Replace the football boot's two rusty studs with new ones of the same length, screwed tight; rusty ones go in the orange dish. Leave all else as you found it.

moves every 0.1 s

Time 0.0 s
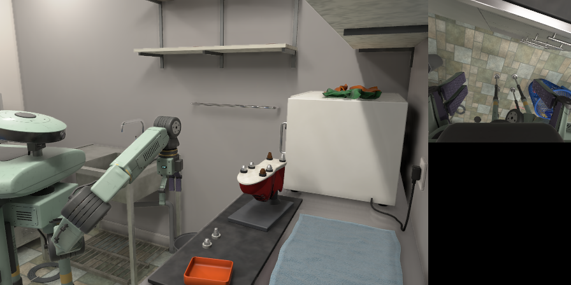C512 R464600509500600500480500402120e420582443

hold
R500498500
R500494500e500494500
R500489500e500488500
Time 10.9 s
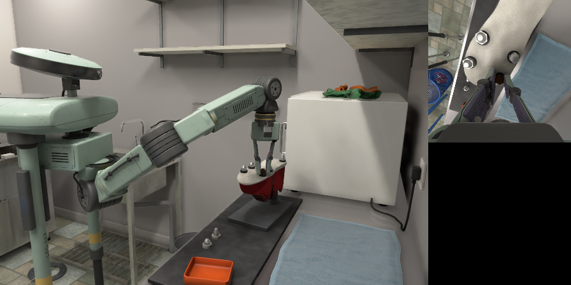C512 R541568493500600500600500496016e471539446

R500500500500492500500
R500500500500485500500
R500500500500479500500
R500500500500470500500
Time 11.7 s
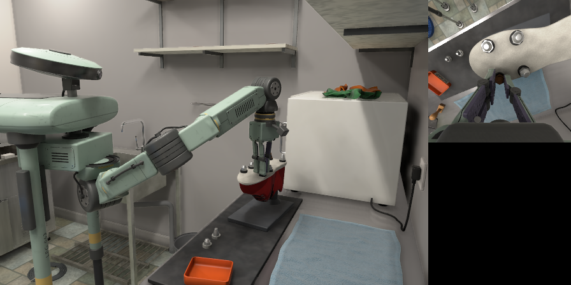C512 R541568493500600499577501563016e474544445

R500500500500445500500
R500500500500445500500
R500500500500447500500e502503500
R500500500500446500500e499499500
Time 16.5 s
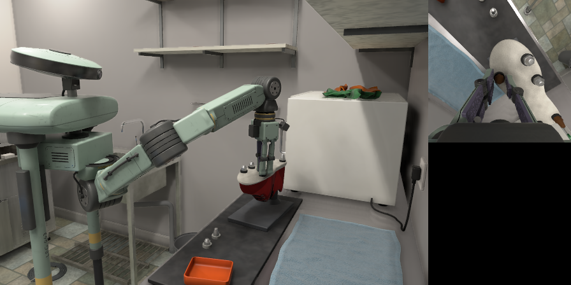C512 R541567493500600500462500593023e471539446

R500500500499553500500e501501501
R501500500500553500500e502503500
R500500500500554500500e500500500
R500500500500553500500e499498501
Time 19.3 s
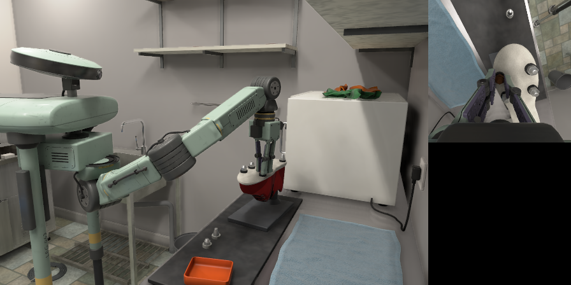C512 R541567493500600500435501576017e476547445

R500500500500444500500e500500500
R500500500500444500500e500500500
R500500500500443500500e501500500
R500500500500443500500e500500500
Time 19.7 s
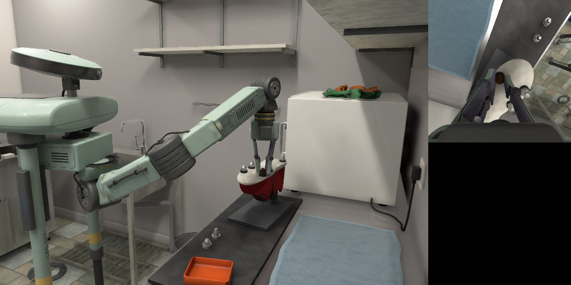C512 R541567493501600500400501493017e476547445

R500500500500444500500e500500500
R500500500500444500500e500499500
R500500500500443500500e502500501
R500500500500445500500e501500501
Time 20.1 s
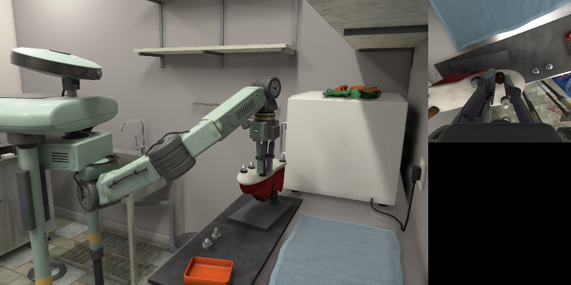C512 R541567493500600500436501423017e476547445

R500500500500444500500e500499501
R500500500500443500500e501499501
R500500500500445500500e500499500
R500500500500450500500e501499501
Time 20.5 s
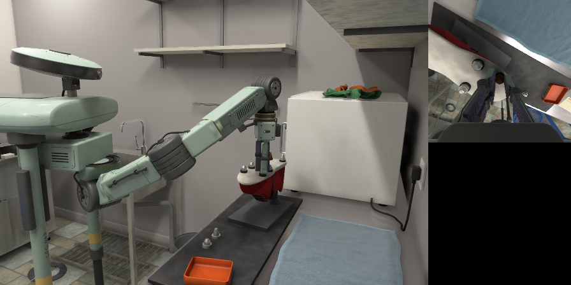C512 R541567493500600501502501400017e476547445

R500500500500456500500e500499501
R500500500500467500500
R500500500500477500510e500499501
R500500500500488500507
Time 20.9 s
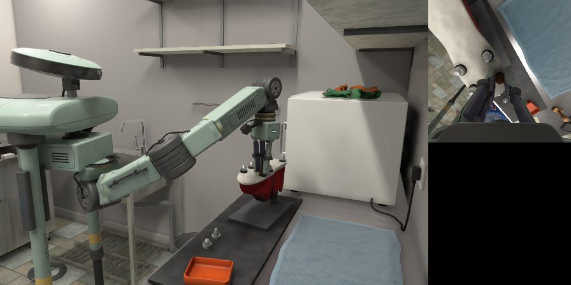C512 R541567493500600500552501415019e476547445

hold
hold
hold
hold
R500500500500514500500
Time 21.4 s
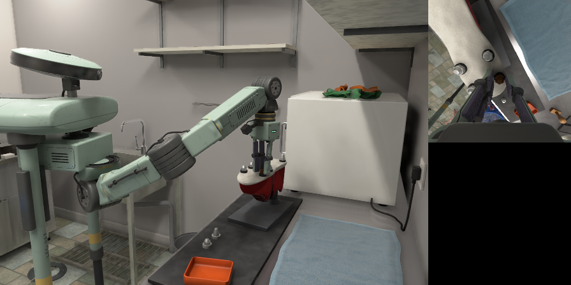C512 R541567493500600501552501414024e476547445

R500500500500530500500
R500500500500542500500
R500500500500549500500
R500500500500552500500
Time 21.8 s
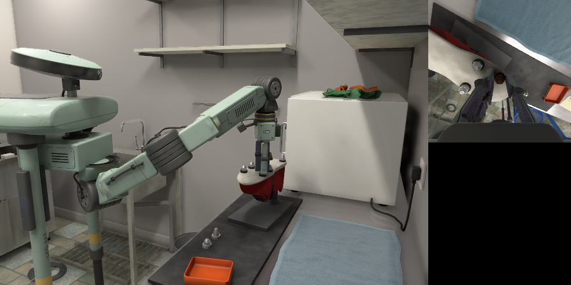C512 R541567493500600500491500400024e474544445

R500499500500553500500
R500500500500552500500
R500500500500553500500e496493501
R500500500500554500500
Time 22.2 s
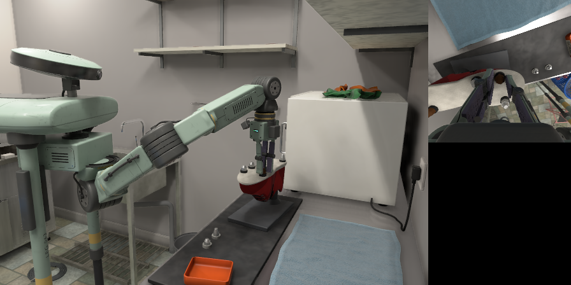C512 R541567493500600500424500435024e471540446

R500500500500553500500e499499499
R499500500500553500500e500501499
R500500500500552500500e501503499
R500500500500553500500e500501500
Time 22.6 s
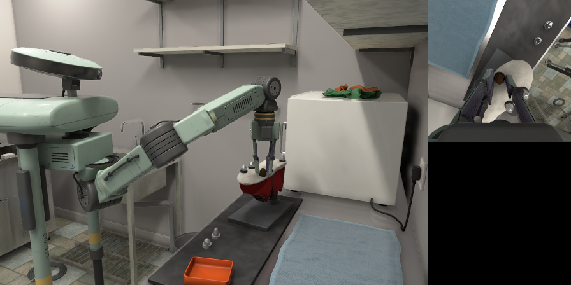C512 R541567493500600500400500507024e471540446

R500500500500553500500e499498500
R500500500500553500500e500500500
R500500500500553500500
R500500500500554500500e500502500
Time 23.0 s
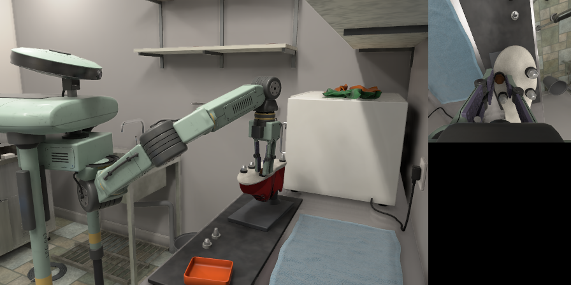C512 R541567493500600500433500574024e471539446

R500499500500554500500
R500501500500553500500e502504499
R500500500500553500500
R500501500500554500500e501502499
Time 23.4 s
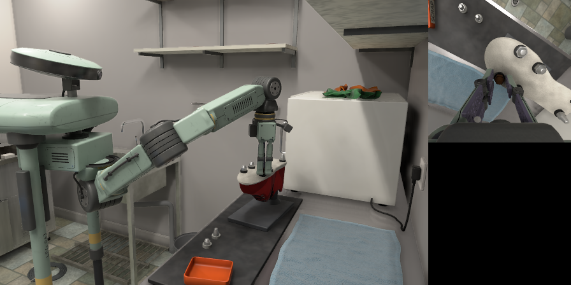C512 R541567493500600500505500600024e471539446

R500499500500554500500e501501500
R500500500500553500500e500500500
R500500500500552500500e500500500
R500500500499554500500e500500500
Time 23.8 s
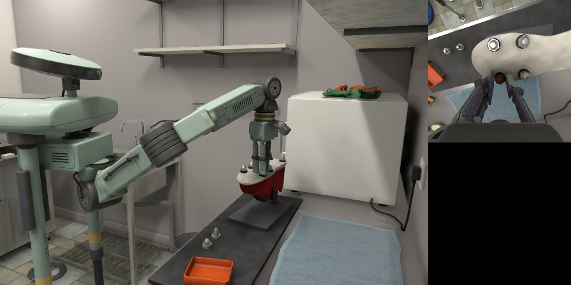C512 R541567493500600500567500575024e471539446

R500500500500552500500e502502500
R500500500500548500500
R500500500500540500500e497496501
R500500500500528500500e501501500
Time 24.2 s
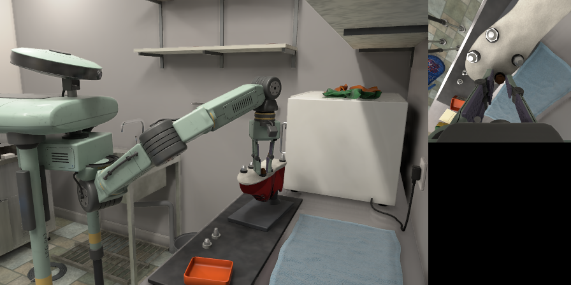C512 R541567493500600500599500516024e471539446

R500500500500518500488e505507498
hold
R500500500500500500500
R500500500500494500500
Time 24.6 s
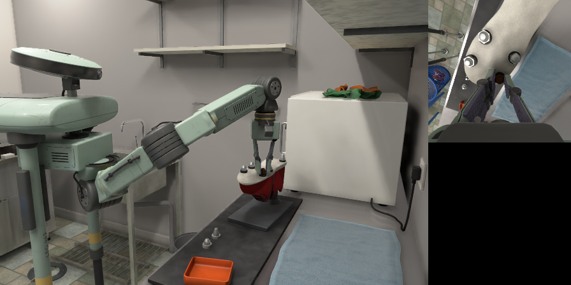C512 R541567493500600500600500502017e472540446

R499500500500487500500
R499500500500476500500
R500500500500467500494
R500500500500456500500
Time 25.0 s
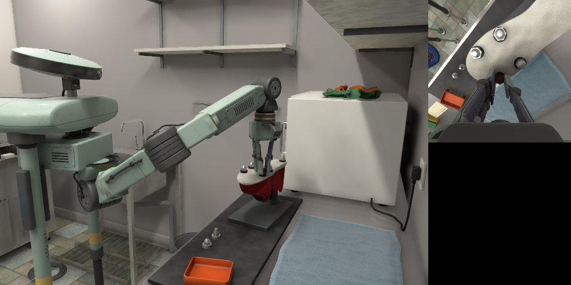C512 R541567493500600500592500539017e473542446

R500500500500449500500
R500500500500445500500
R500500500500445500500
R500500500500445500500e503506500
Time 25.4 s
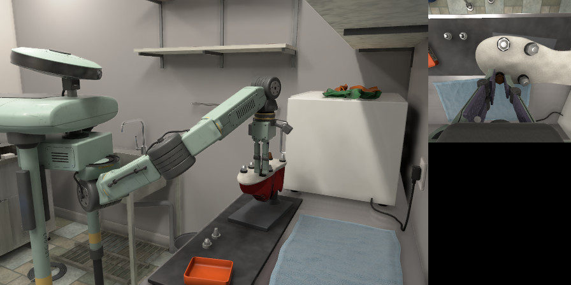C512 R541567493500600500536500593017e476547445

R500500500500445500500e501502500
R500500500500444500500e499500499
R500500500500444500500e500500499
R500500500500444500500e500500500
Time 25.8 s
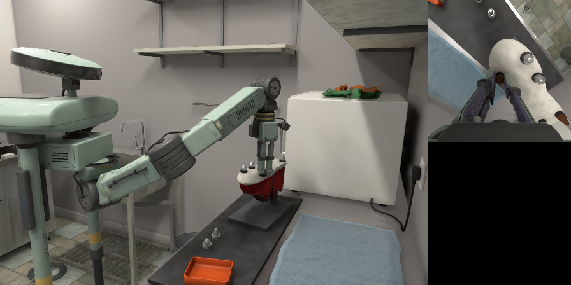C512 R541567493500600500458500591017e476547445

R500500500500444500500e500501500
R500500500500445500500e500500500
R500500500500444500500e500500499
R500500500500444500500e500500499
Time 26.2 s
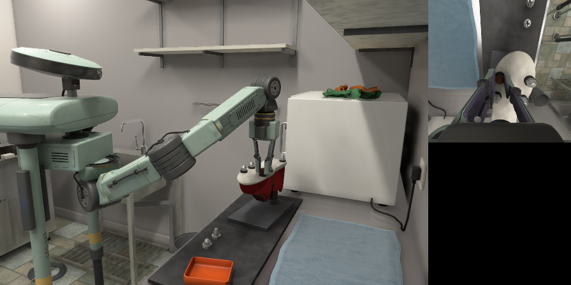C512 R541567493501600500405500532017e476547445

R500500500500444500500e500501500
R499500500500444500500e500500500
R499500500500444500500e500500500
R499500500500444500500e500500500
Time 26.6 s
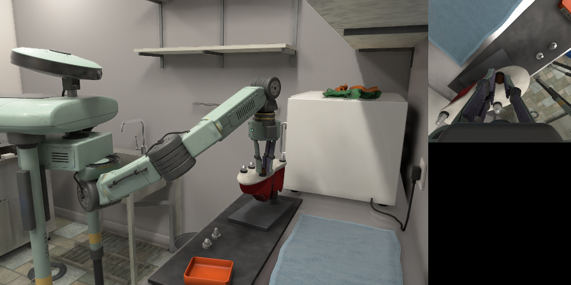C512 R541567493501600500411501454017e476547445

R499500500500445500500e500500500
R499500500500444500500e500499500
R499500500500444500500e500499500
R499500500500444500500e501499501
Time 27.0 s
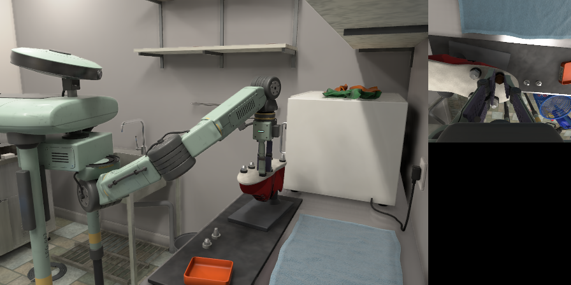C512 R541567493501600501463501407017e476547445

R499500500500446501500e500499501
R499500500500451500500e501499501
R499500500500457500500e500500500
R499500500500467500500
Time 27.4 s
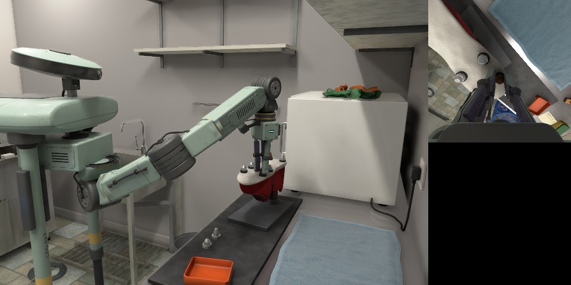C512 R541567493500600501540501408017e476547445

R499500500500477500510e500499500
R499500500500488500507
hold
hold
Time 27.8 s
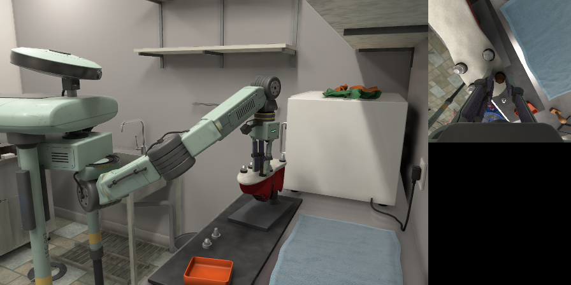C512 R540567493500600501554500416024e476547445

hold
hold
R500500500500515500500
R500500500500530500500
R500500500500542500500
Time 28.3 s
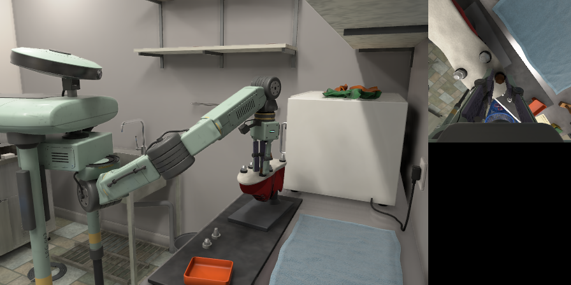C512 R540567493500600501535501406024e475546445

R500500500500549500500
R500500500500552501500
R500500500500553500500
R500500500500553500500e490485503
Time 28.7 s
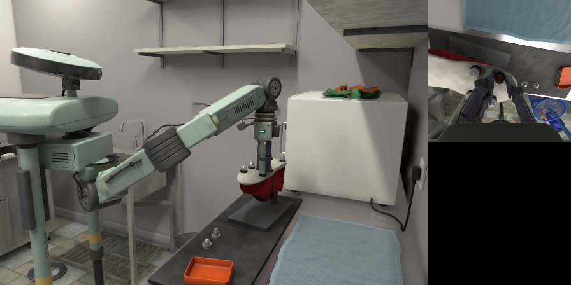C512 R541567493500600500471500404024e472542445

R500500500500553500500e496493501
R500499500500553500500
R501500500500553500500e500500500
R500500500500554500500e500501500
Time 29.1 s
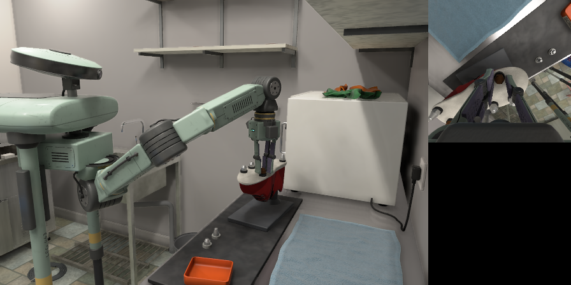C512 R541567493500600500408500461024e471539446

R500500500500553500500e501503499
R500500500500554500500e500501499
R500500500500553500500e499498500
R500500500500553500500e500500500
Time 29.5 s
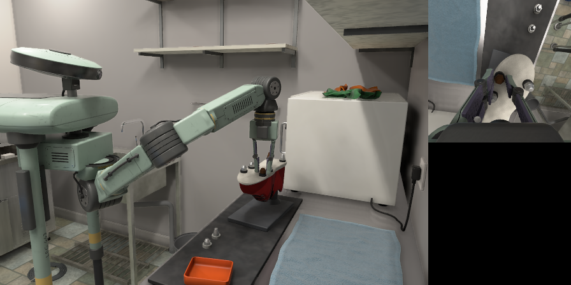C512 R541567493500600500404500527024e471539446

R500500500500553500500e500500500
R500500500500553500500e501503500
R500500500500553500500
R500500500500553500500e501501500
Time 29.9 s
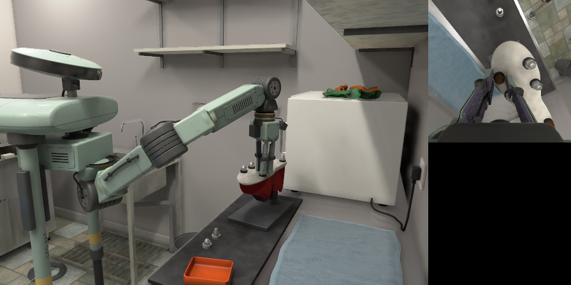C512 R541567493500600500451500587024e471539446

R500500500500553500500
R500501500500553500500e501501500
R500500500499553500500e501501500
R500500500500553500500e502503500
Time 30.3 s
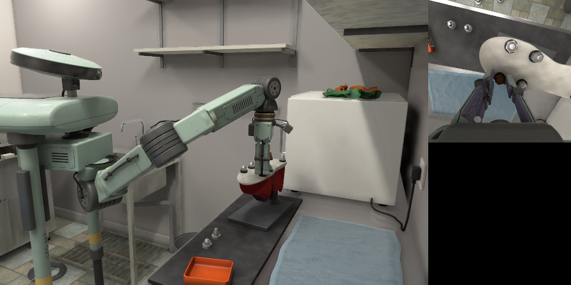C512 R541567493500600500535500594024e471539446

R500500500500553500500e500500500
R500500500500554500500e499498501
R500499500500552500500e501500500
R500500500500547500500
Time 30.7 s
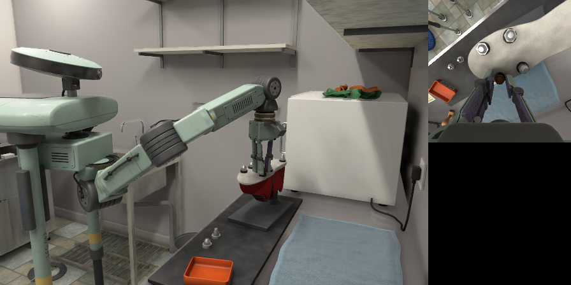C512 R541567493500600500590500543024e471539446

R500500500500540500500
R500500500500529500500e500500500
R500500500500518500488e505509498
hold
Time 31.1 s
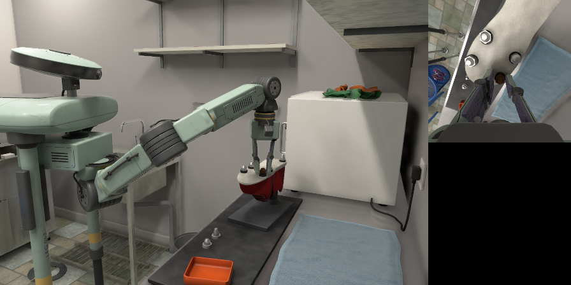C512 R541567493500600500600500500023e471540446

R500500500500500500500
R499499500500493500500
R500499500500487500500
R500499500500477500494
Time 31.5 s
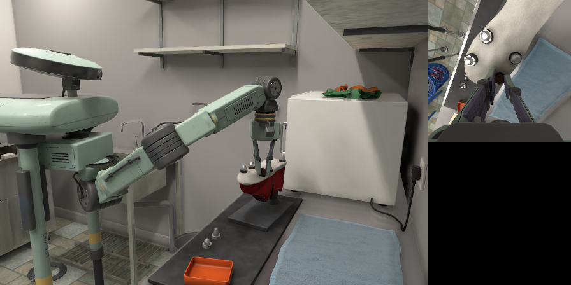C512 R541567493500600500600500507017e472541446

R500499500500466500500
R500499500500456500500
R500499500500449500500
R499499500500445500500
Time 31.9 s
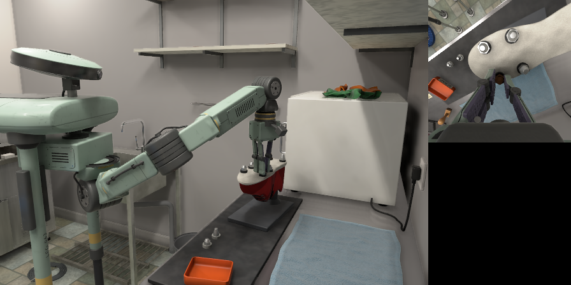C512 R541567493500600500578501563017e474545445

R500499500500445500500
R500499500500444500500e502505499
R500499500500445500500
R500499500500445500500e500500500
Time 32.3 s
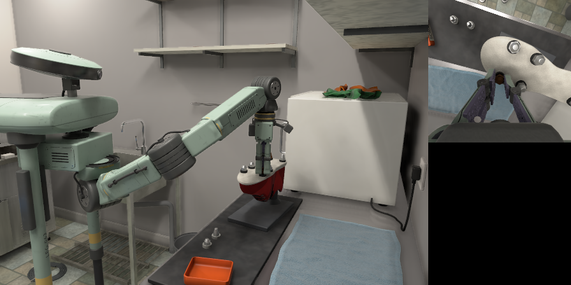C512 R541567493500600499508501600017e476547445

R500499500500444500500e499499500
R500499500500444500500e498499499
R500499500500444500500e500500500
R500499500500445500500e500500500
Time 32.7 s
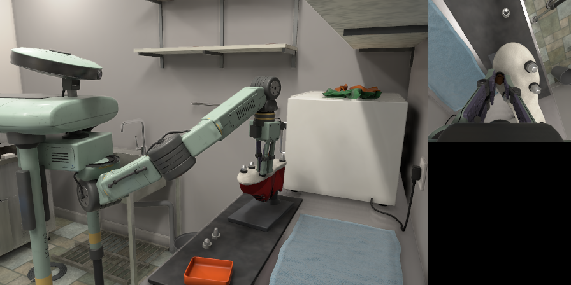C512 R541567493500600500433501574017e476547445

R500499500500444500500e500500500
R500499500500444500500e500500500
R500499500500444500500e500500500
R500499500500445500500e500500500
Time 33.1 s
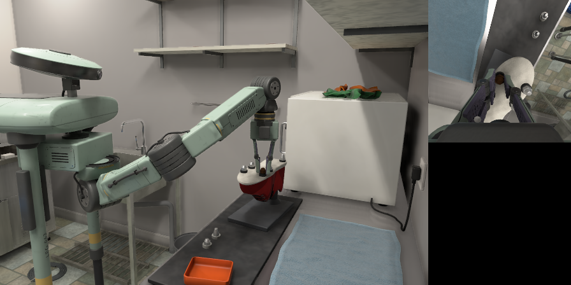C512 R541567493501600500401501513017e476547445

R500499500500444500500e500499500
R500499500500445500500e500499500
R500499500500444500500e500499501
R500499500500444500500e500499501
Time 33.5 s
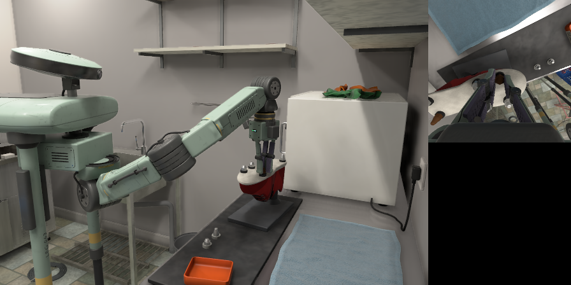C512 R541567493500600500429501430017e476547445

R500499500500444500500e500499501
R500499500500444500500e500499501
R500499500500445500500e500499501
R500499500500449500500e500499501
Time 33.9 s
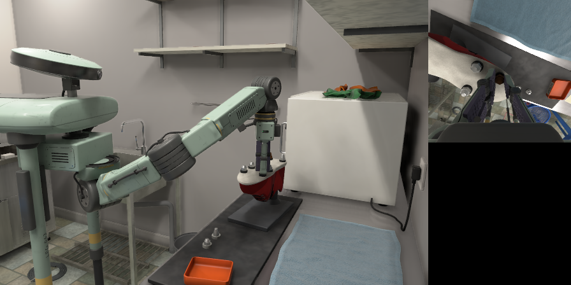C512 R541567493500600501502501400017e476547445

R500499500500456500500e500499501
R500499500500467500500
R500499500500478500510e500499501
R500499500500488500507
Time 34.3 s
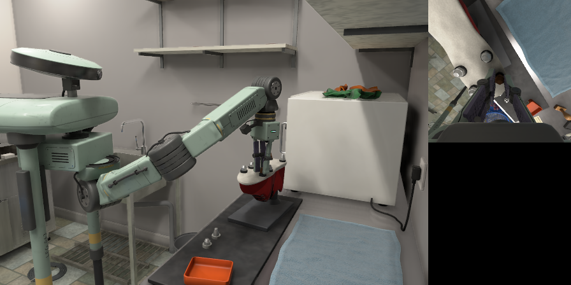C512 R541567493500600501550501414017e476547445

hold
hold
hold
hold
R499500500500515500500
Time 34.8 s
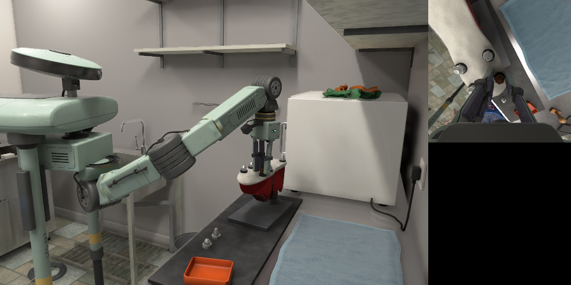C512 R541567493500600500553501416024e476547445

R500500500500530500500
R500500500500542500500
R500500500500549500500
R500500500500552500500
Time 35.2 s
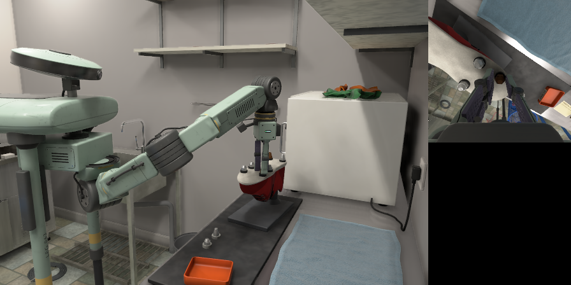C512 R541567493500600501510501400024e474544445

R500499500500553500500
R500500500500552500500
R500500500500552500500e496494501
R500500500500553500500
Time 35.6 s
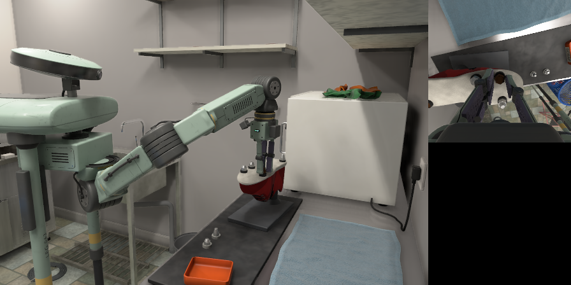C512 R541567493500600500431500428024e471540446

R500500500500554500500e501501499
R500500500500553500500
R500500500500552500500e501501500
R500500500500553500500e500500500
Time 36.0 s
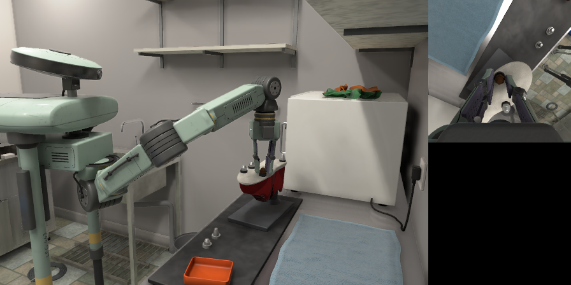C512 R541567493500600500401500488024e471539446

R500500500500553500500e499499500
R500500499500554500500e500500500
R500500500500554500500e500501500
R500500500500553500500e502503500
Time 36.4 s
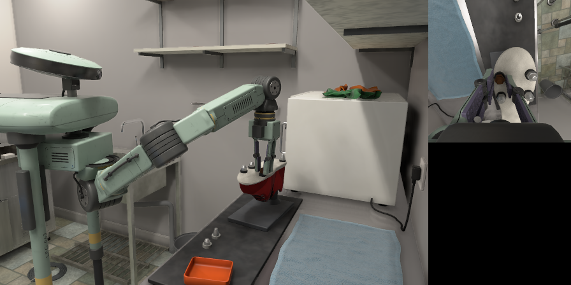C512 R541567493500600500427500569024e471539446

R500500500500552500500
R500500500500554500500e501501500
R500499500500553500500
R500500500500553500500e501501500
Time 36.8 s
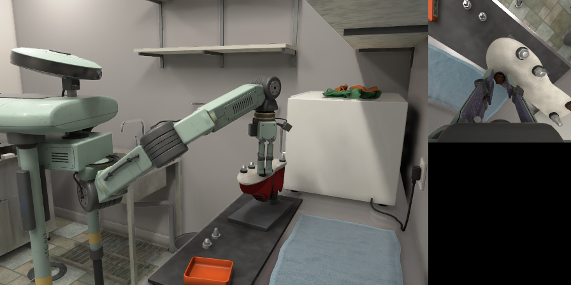C512 R541567493500600500496500600024e471539446

R500500500500552500500e501501500
R500501500500552500500e500499500
R500500500500553500500e500500500
R500499500500553500500e500500501
